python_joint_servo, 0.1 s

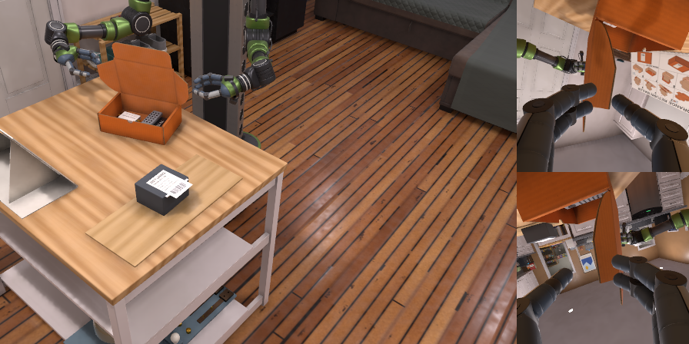R joints 35 9 92 73 -78 -163, 545 -265 178, 15 97 -17, -96 19 20, 44, tips 0 -43 146, 12 18 147, -12 19 147. L joints 18 2 100 68 -66 -157, 553 134 178, 11 -98 -17, 97 15 -20, 19, tips 0 19 146, 12 -15 147, -12 -18 147. Torso joints 607. Base. Camera 1998 660 1051, -76 -15 -63, -24 97 6
right.servo_j([0.602, 0.153, 1.603, 1.265, -1.367, -2.849])
right.gripper.move(0.044)
right.move_thumb(0.000, -0.043, 0.146)
right.move_index(0.012, 0.018, 0.147)
right.move_middle(-0.012, 0.019, 0.147)
left.servo_j([0.312, 0.042, 1.737, 1.181, -1.145, -2.739])
left.gripper.move(0.019)
left.move_thumb(0.000, 0.019, 0.146)
left.move_index(0.012, -0.015, 0.147)
left.move_middle(-0.012, -0.018, 0.147)
torso.move(0.607)
base.move(0.000, 0.000, 0.000)

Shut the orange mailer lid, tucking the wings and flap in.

right.servo_j([0.590, 0.168, 1.580, 1.257, -1.355, -2.850])
right.gripper.move(0.040)
right.move_thumb(0.000, -0.042, 0.145)
right.move_index(0.012, 0.013, 0.147)
right.move_middle(-0.012, 0.014, 0.147)
left.servo_j([0.303, 0.047, 1.723, 1.174, -1.122, -2.731])
left.gripper.move(0.009)
left.move_thumb(0.000, 0.014, 0.146)
left.move_index(0.012, -0.009, 0.147)
left.move_middle(-0.012, -0.013, 0.147)
